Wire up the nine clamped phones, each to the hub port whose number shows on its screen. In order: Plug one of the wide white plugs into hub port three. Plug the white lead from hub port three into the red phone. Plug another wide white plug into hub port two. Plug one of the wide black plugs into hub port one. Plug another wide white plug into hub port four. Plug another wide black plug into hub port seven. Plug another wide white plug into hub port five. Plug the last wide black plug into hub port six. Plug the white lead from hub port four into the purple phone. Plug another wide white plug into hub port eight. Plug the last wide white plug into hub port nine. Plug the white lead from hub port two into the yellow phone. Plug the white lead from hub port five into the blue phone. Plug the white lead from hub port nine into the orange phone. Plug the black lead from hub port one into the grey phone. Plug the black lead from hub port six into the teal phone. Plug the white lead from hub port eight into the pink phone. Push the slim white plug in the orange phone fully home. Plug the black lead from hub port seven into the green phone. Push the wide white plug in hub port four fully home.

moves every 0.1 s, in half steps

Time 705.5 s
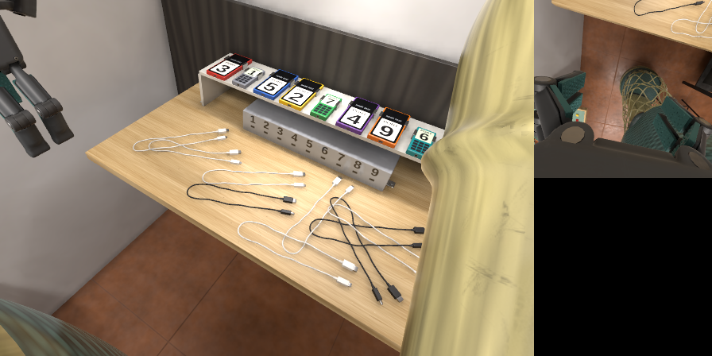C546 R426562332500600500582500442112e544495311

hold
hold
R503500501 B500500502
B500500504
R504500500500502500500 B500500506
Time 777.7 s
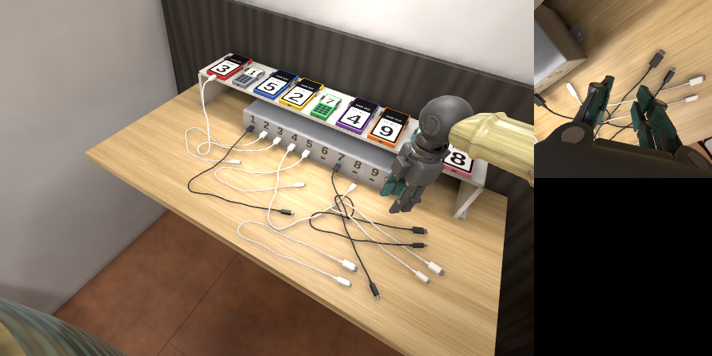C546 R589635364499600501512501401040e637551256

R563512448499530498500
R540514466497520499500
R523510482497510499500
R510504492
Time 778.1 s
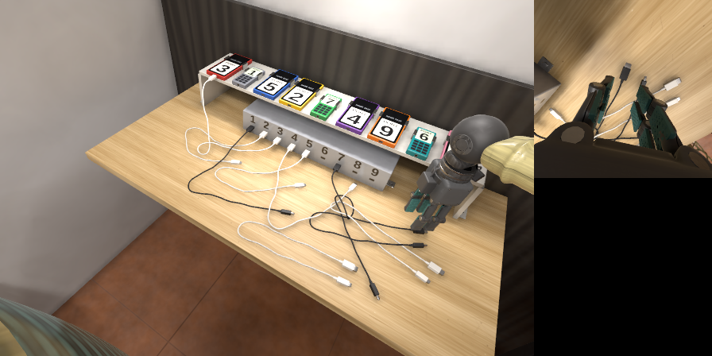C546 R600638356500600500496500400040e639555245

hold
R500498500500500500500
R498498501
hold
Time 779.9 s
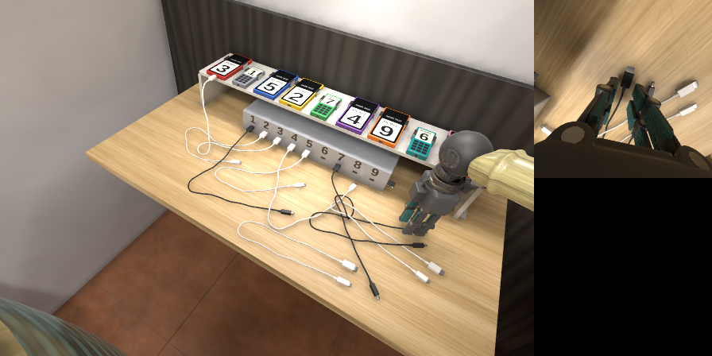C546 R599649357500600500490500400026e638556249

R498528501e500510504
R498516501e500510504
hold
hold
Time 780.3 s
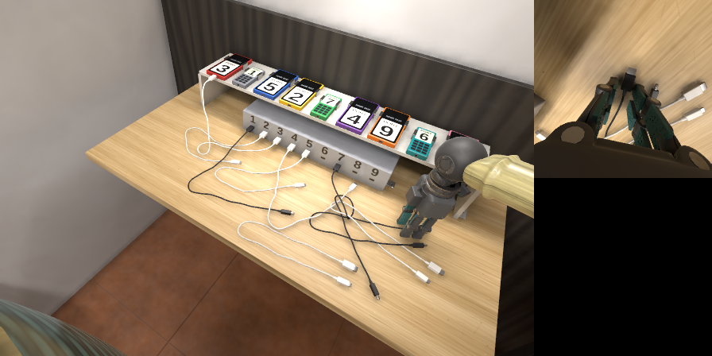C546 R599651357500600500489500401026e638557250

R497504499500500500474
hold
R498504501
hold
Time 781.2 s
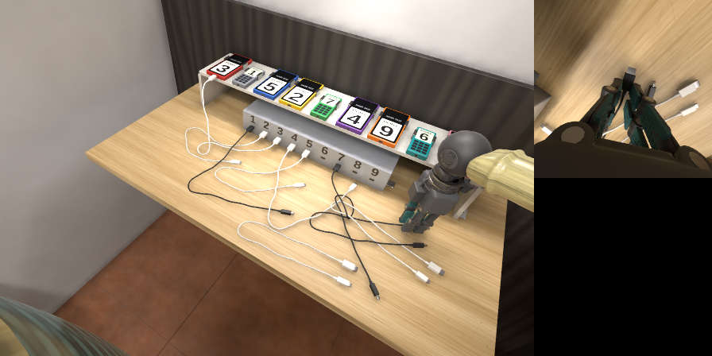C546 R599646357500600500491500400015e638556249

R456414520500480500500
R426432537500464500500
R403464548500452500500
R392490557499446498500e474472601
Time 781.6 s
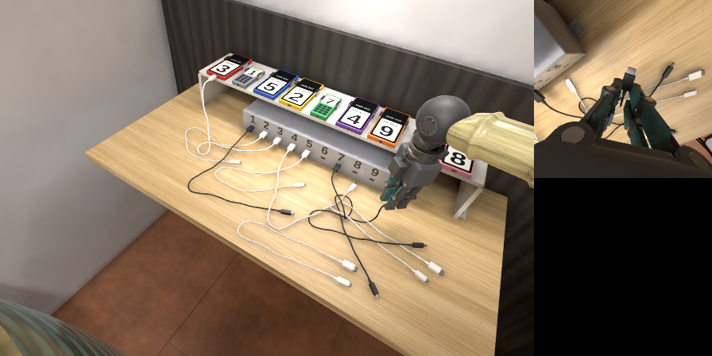C546 R582634366500600500520500402015e636550259

R391502555500444500500
R391506555501444502500
R389504556501444502500
R387504557500444500500
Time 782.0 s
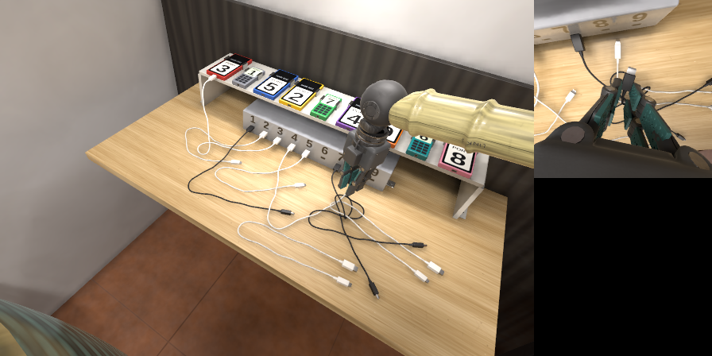C546 R558635378500600500559500419015e628545282

R392508557500446500500e447490604
R405518558501450502500e448504595
R425528559501456502500e449508586
R462538550503472501500e465516557
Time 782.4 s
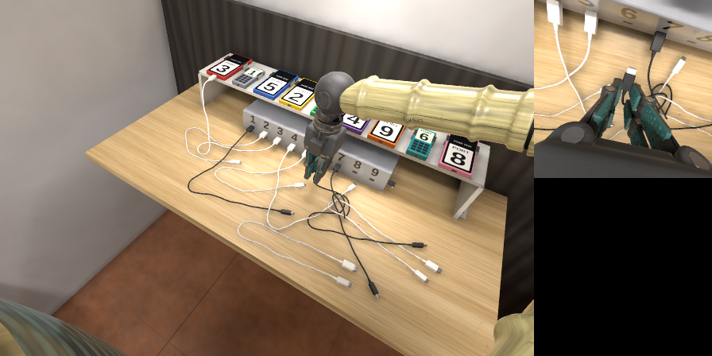C546 R540640391500600499583499445015e616544304

R495540536e485524528
R510528520e496518510
R510514509
R504504505500500500500
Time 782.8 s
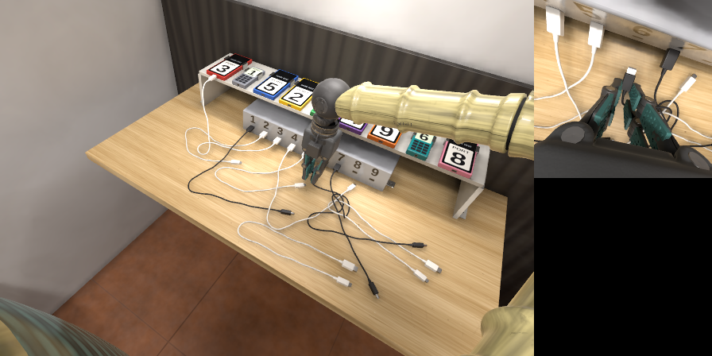C546 R541645395500600500584500446015e614547308

hold
hold
hold
hold
hold
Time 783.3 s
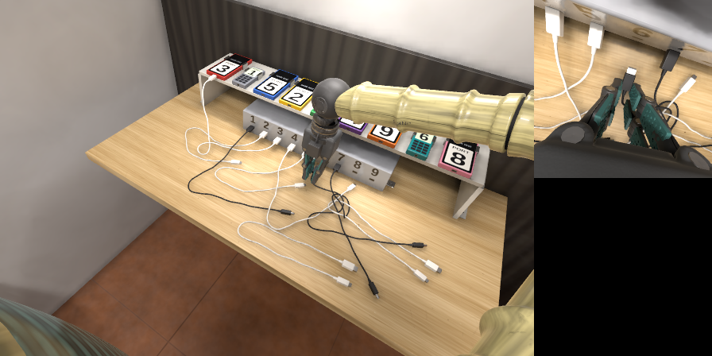C546 R541645395500600500584500446015e613547308

R506500515
R513500531502500499500
R514500535
R513500531
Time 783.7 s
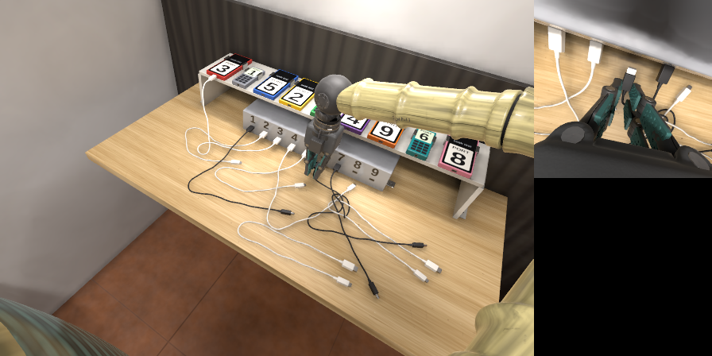C546 R543645401500600500584500446015e612547310

R512498525
R510498520
hold
R504500505501500497500
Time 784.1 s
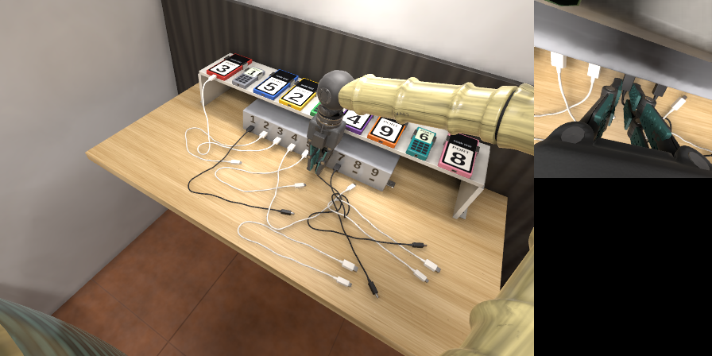C546 R545645404500600500584500446015e611548312

hold
hold
R505500507
R507498512
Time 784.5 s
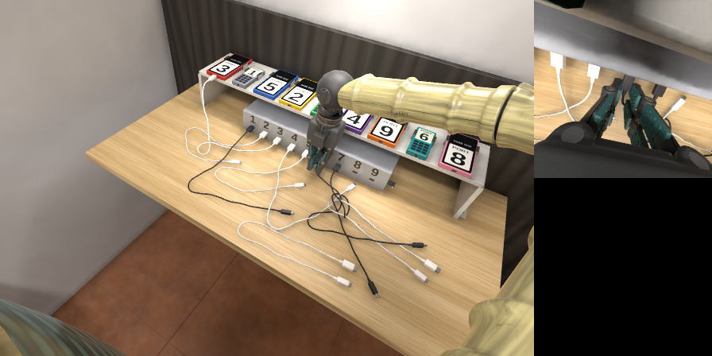C546 R545645405500600500585500447015e611548312

R510500513
R511500515
hold
hold
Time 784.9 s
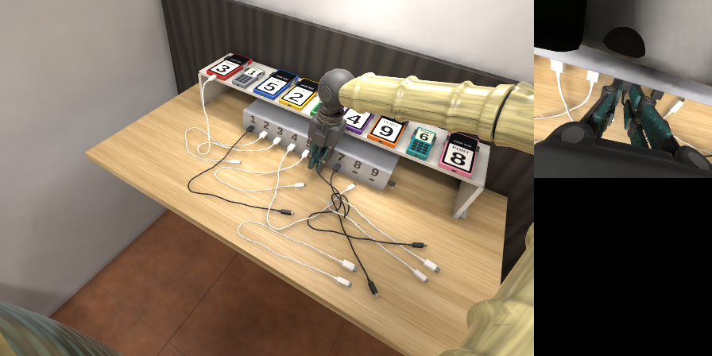C546 R546645406500600499585500447015e610548313

R503500503
R499500498
R498500496
hold
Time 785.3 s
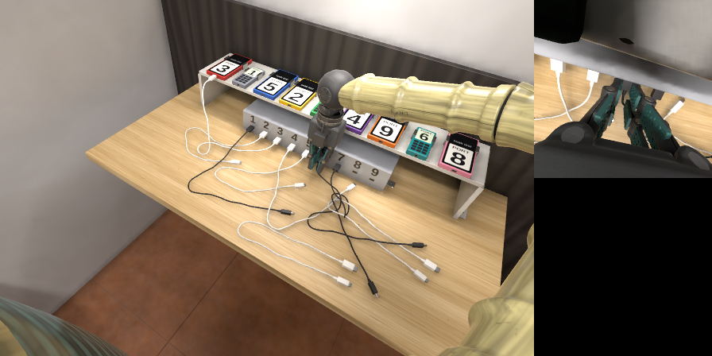C546 R546645406501600501585500447015e610547312

hold
R499498498500500500513
hold
hold
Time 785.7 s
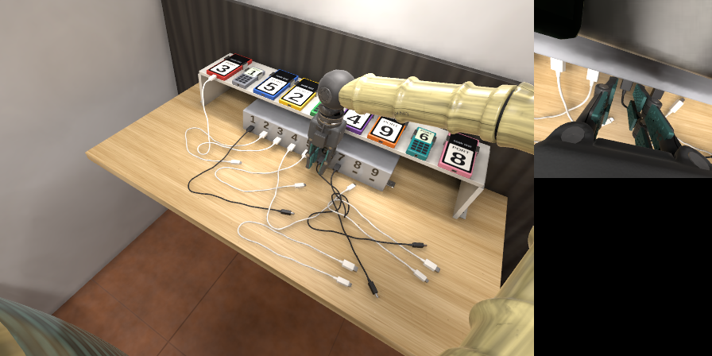C546 R546645405501600501585500447028e611547312

hold
R498490494
R494472490
R506454478500504500512
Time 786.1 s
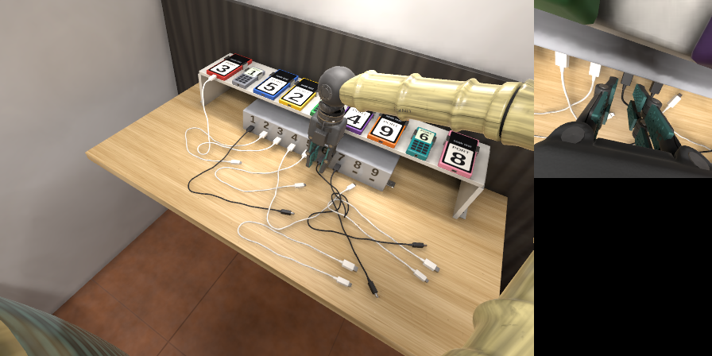C546 R546641404501600501584500446028e611546311

R533442459498508501500
R561456443498514501500
R582486436500518500500e557508412
R580510441498516501500
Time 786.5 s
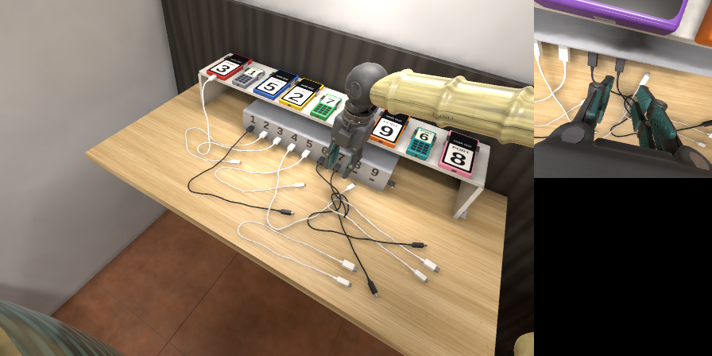C546 R560635392501600501578500437040e620544297

R564518456498512501500
R538514471500508500500
R521510483500506500500
R510504492
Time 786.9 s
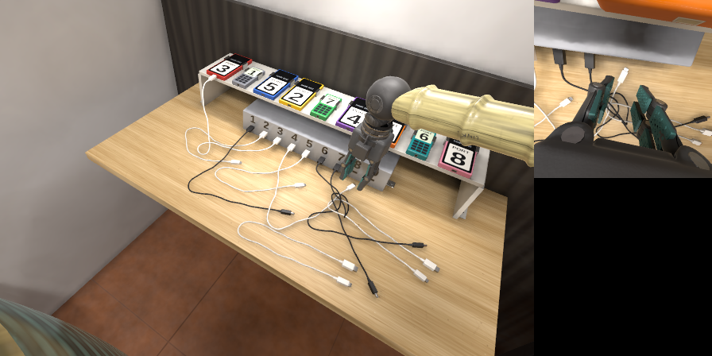C546 R567638386500600501574501433040e626546287

hold
hold
hold
R493520503499512498483
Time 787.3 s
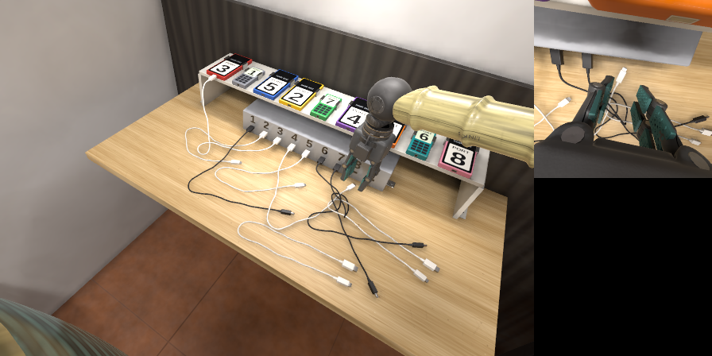C546 R568638386500600501574500432040e626546286

R488540507499524498500
R487548510500524500500
R490546506500518500500
R494538502500510500500
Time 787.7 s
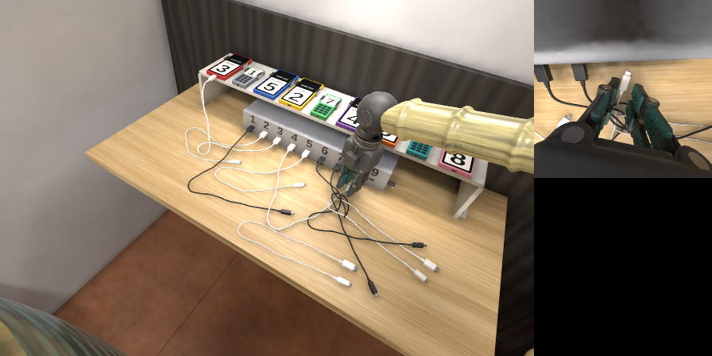C546 R566648388501600500562499422023e624549291

R497530499
R497516499
hold
R498508501500500500477
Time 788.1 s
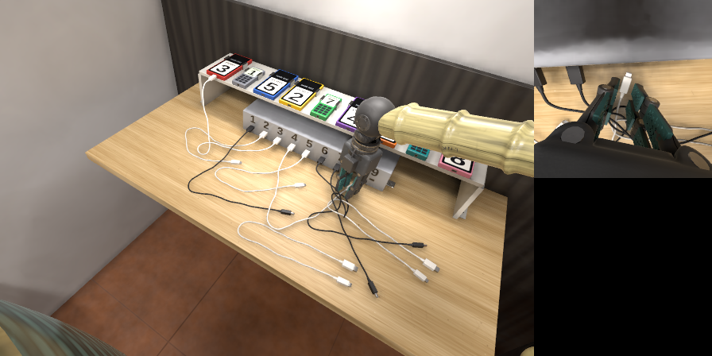C546 R565650388500600500562499421023e624550292

hold
hold
hold
hold
hold
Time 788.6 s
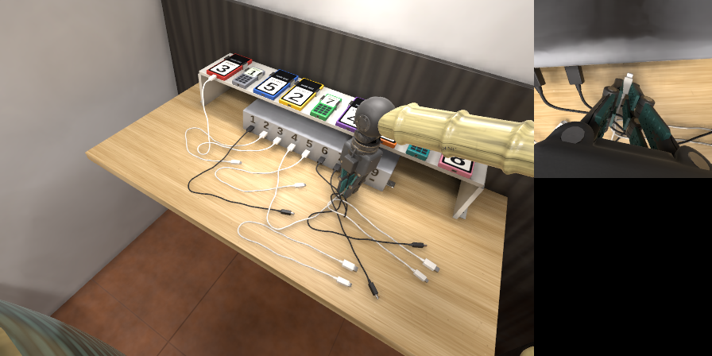C546 R566650387501600499561499421011e624550292

R498490501
R498466501
R494432500500498500500
R488404498500494500500e504472483
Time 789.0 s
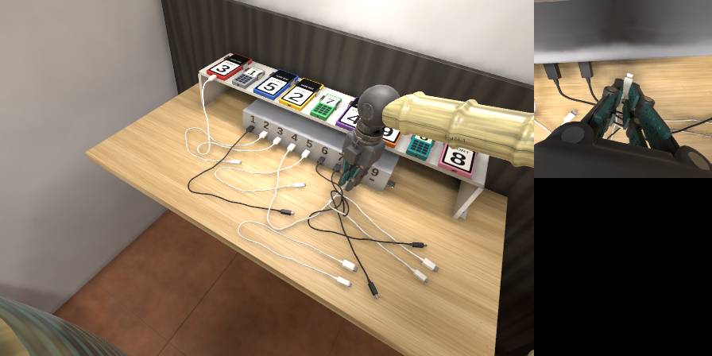C546 R565641388500600500562500422011e624547291

R487390501500492500500
R486386502500492500500
R479384502500488500500
R471392503498484501500
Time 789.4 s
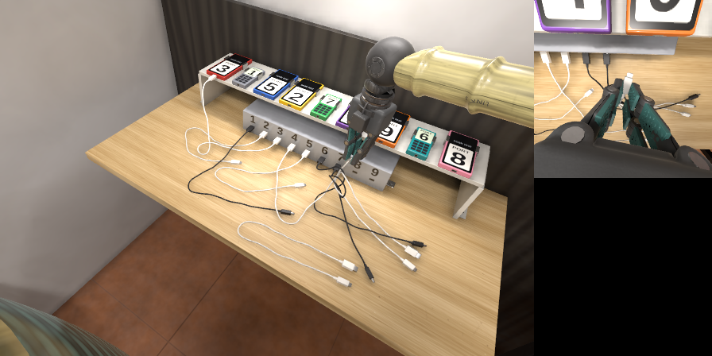C546 R561616388500600501569501427011e624539288

R449436512497468499500
R434488523499456498500
R456520531500466500500
R493526531501486502500
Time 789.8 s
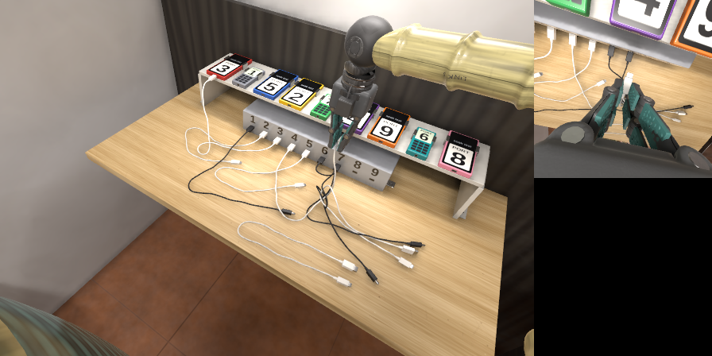C546 R552613393500600499584499446011e619535295

R511520521501496502500e497518514
R507510512
R500506506
hold
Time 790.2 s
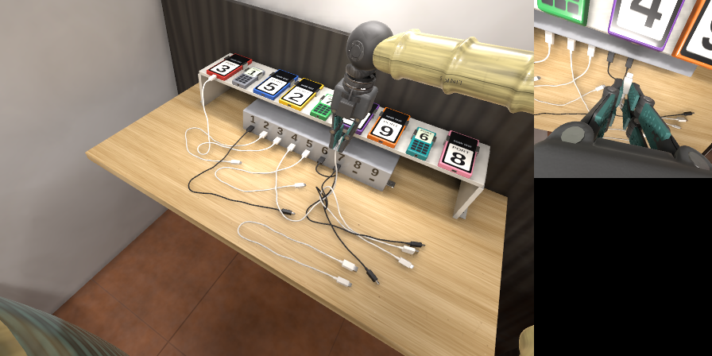C546 R553616396500600500584500446011e619537297

hold
hold
hold
hold
R504500516503500497500
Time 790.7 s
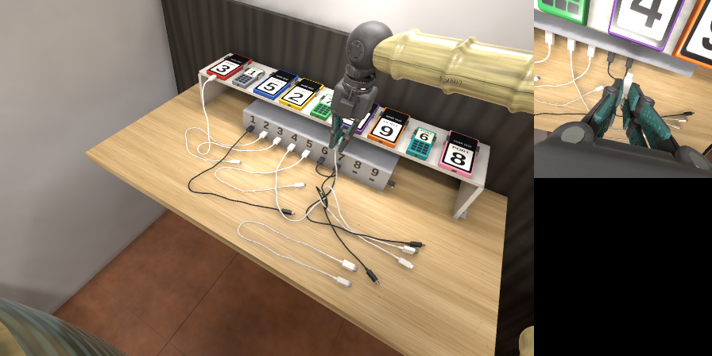C546 R553616396500600500584500446011e619537297

R510500530507500495500
R514502535507500495500
R515502533507500495500
R513500527
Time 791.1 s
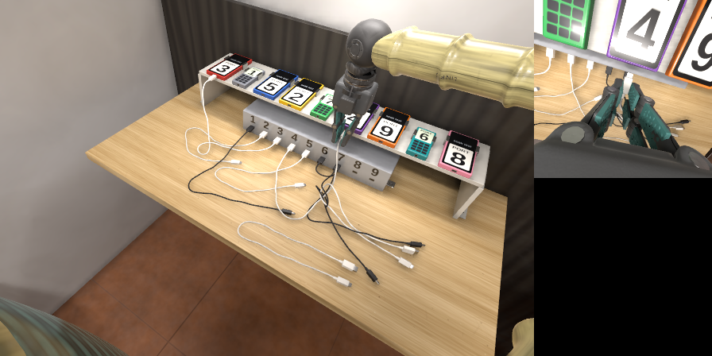C546 R556616403503600504584499446011e617537300

R508498520
R505498511
hold
hold
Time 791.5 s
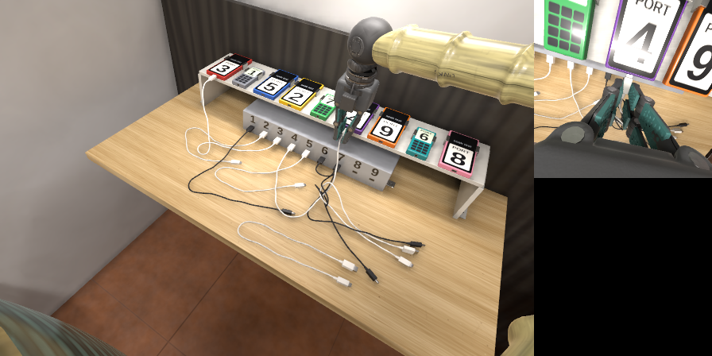C546 R557616405503600504584499446011e616537301

hold
R506498510
R511498515
R511498515
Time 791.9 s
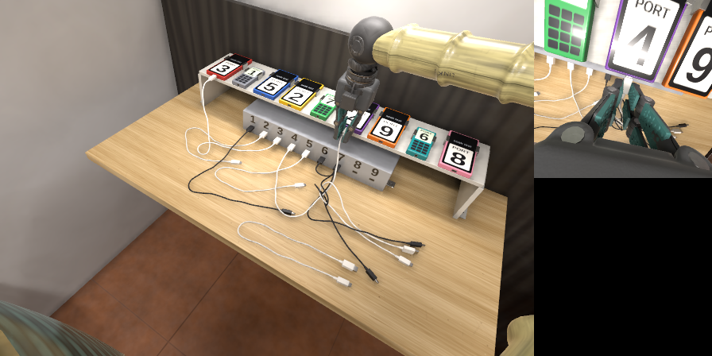C546 R558616406503600504585499447011e616537302

hold
hold
hold
R502498504
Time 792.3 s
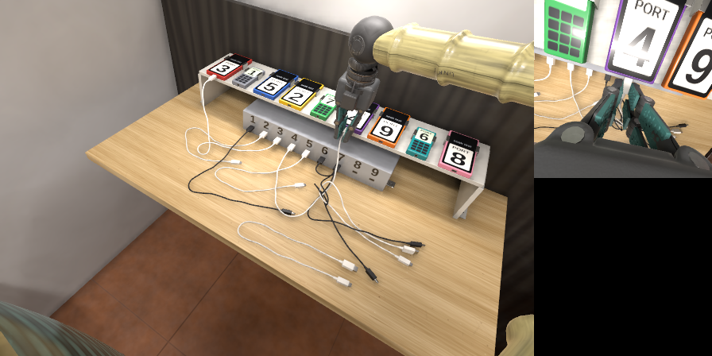C546 R558616406503600503585499447011e616537302

R499498498
R498498496
R498498496
hold
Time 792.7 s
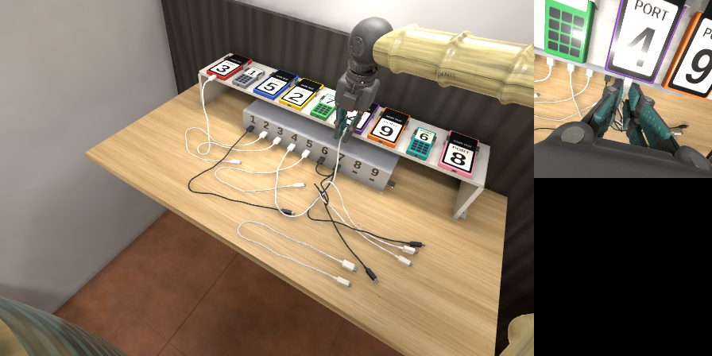C546 R558616406504600505584500446011e616537301

hold
R498498496499500498516
hold
hold
hold
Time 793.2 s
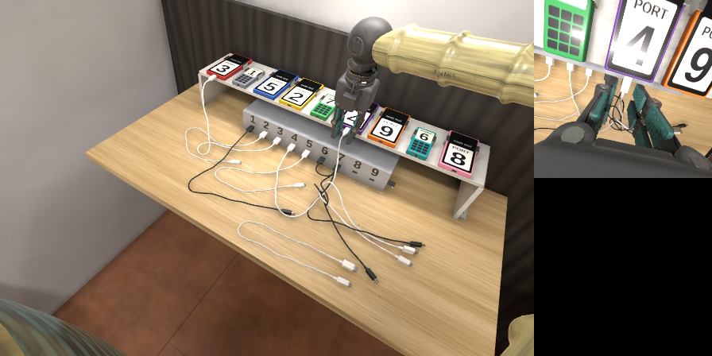C546 R558616405504600505584499446027e616536301

R497490497
R492474490
R501464470500512500512
R521468440499534503500
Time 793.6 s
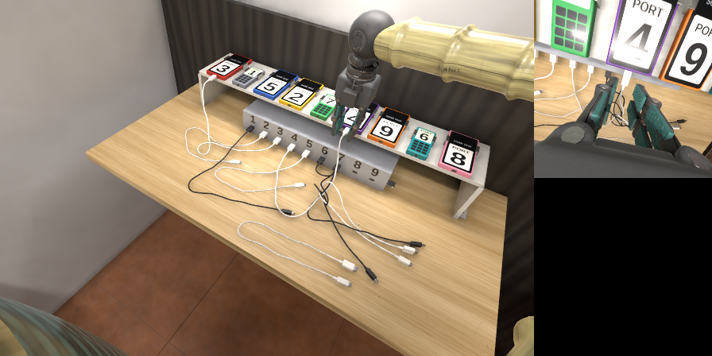C546 R557612402505600505583499444029e617534299

R541482416499554503500
R558496405499568503500e549514409
R563506401497574503500e552526399
R564510398497574503500
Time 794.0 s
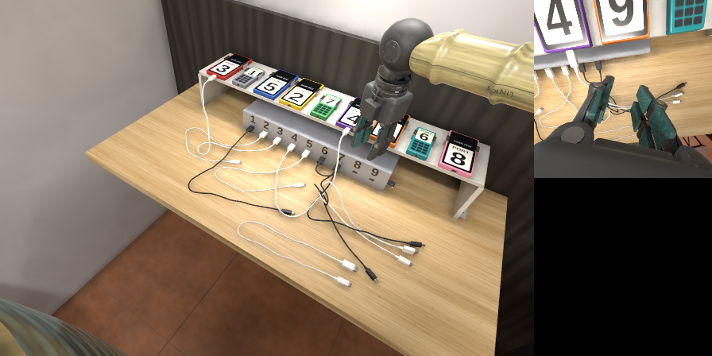C546 R569610383504600502548500412039e627537279

R565508400498574501500
R565508400498574501500
R565512400499574503500
R565518400499574503500
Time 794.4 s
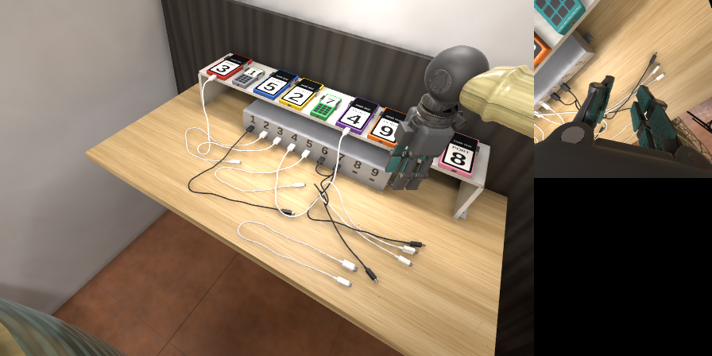C546 R583612361503600500495501400039e636544255

R562530403499572503500
R558550409499568503500
R551568423499558503500
R541582438499548503500
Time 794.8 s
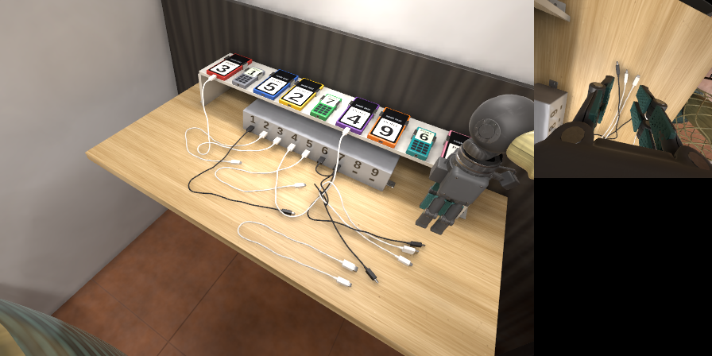C546 R595622342500600500448500414039e639558231

R529576454500534500500
R518560471499522498500
R508540484500514500500
R503522492
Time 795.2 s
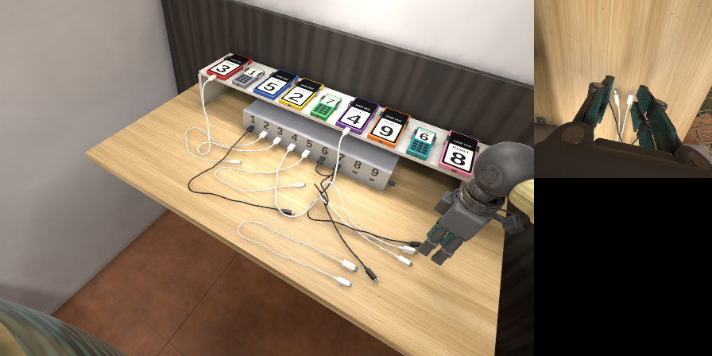C546 R600636335500600500432500426039e639564222

R503508497500502500500
hold
hold
hold
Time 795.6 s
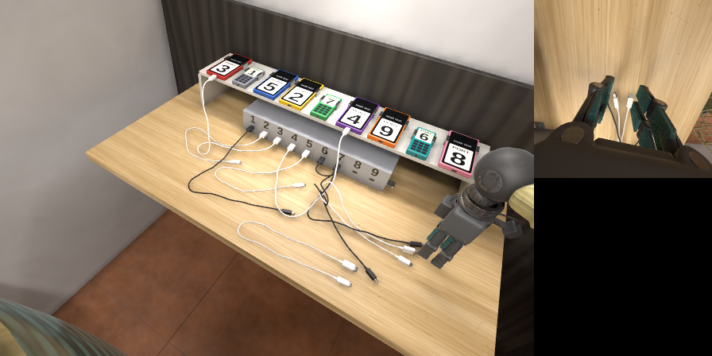C546 R600637334500600500432500427039e639565222

R491490504500490500500
R483482507500478500500
R471482514499460498500
R463486520499446498500
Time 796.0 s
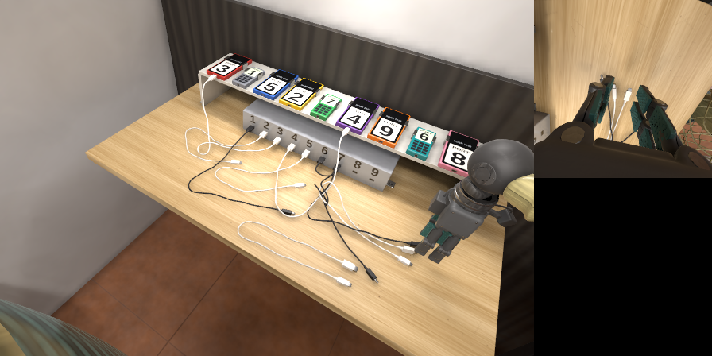C546 R596635336500600500450500414039e639563225

R459500521500440500500
R463512520500442500500
R471516514500454500500
R479512511500470500500
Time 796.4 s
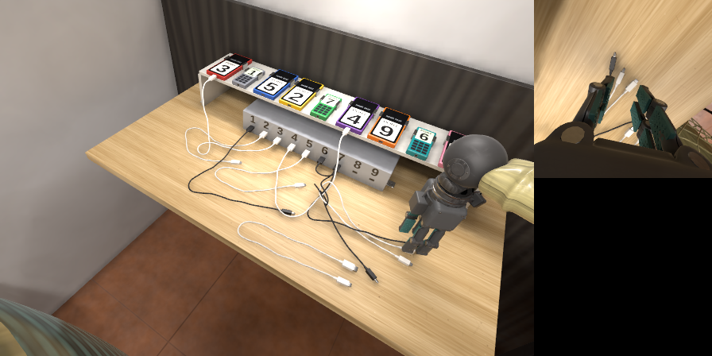C546 R589637340501600500485500401039e639559233

R487508505501482502500
R494502502501490502500
R498500501
hold
hold
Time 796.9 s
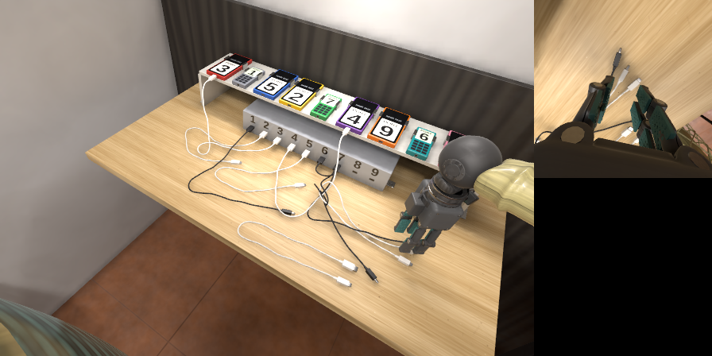C546 R588638341500600500492500400039e639558235

hold
R497504503494504500474e499500520
R493512509485510500500
R490520517475516502500
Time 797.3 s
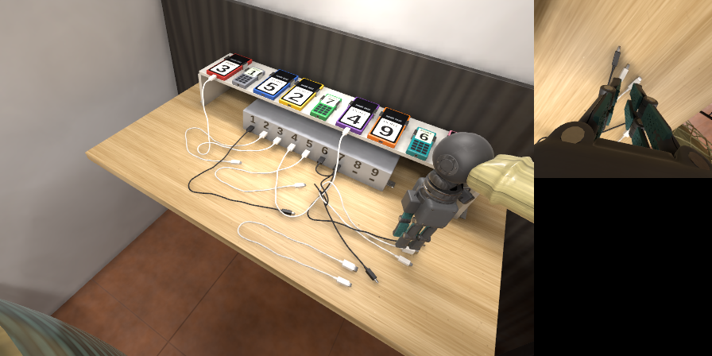C546 R587640342499600492487492401013e639557239

R490522523467520505500
R488522524466522507500
R489524522469522508500
R493526514476516505500
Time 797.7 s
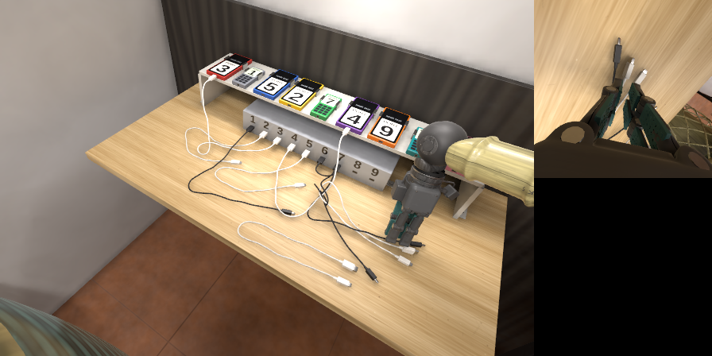C546 R585645347491595469473468409013e636552258

R493528505484510504500
R494526496
R497522493500500500486
R498512494
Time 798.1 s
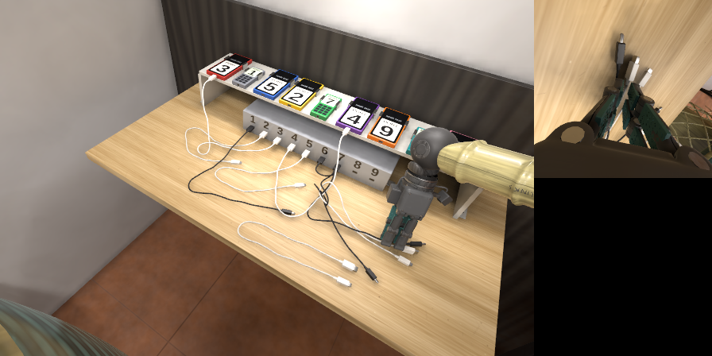C546 R584650347489593465471464411005e635552264

R498508494500500500500
hold
hold
hold
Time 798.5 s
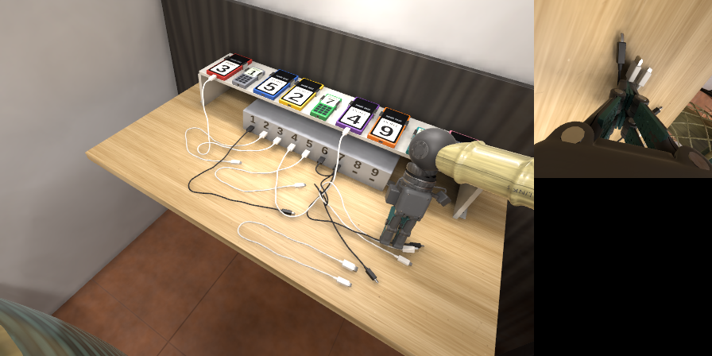C546 R584650347489593465471464412000e635552264

hold
hold
R501504497500500500510
R501504497500500500508
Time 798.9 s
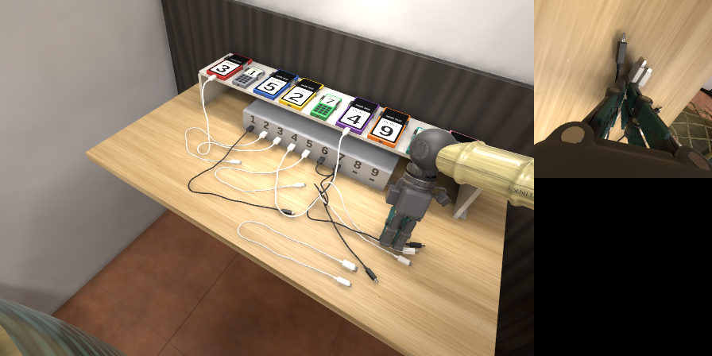C546 R584649346489593465471463412013e635552264

R502504499
hold
R502496499
R501480497
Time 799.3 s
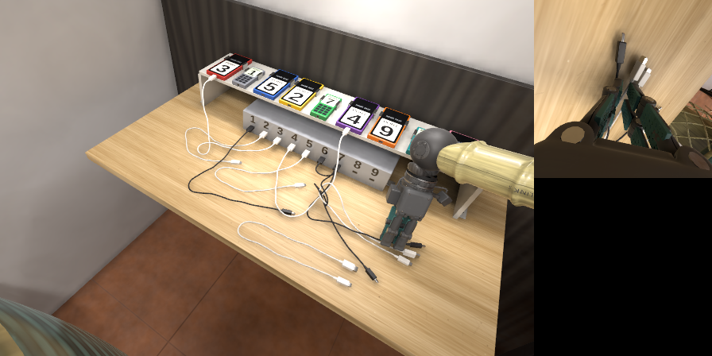C546 R584649346489593465471463412013e635552264

R502464495507494497526
R506454489523486493500
R508456482533478491500
R509468479538474493500
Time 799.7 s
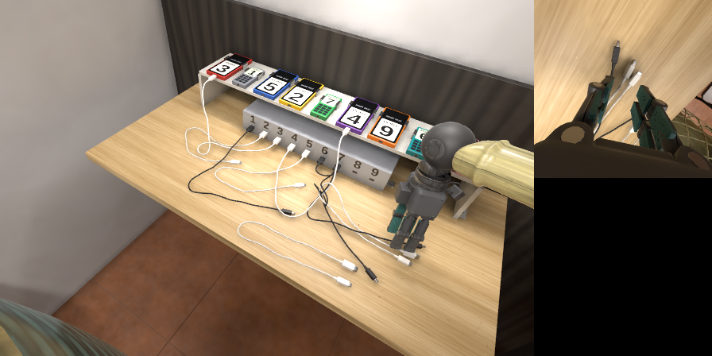C546 R586640344497598482481481404040e637552252

R508480484534478495500
R508486488526484496500
R503492492516490498500
R500496496508494499500
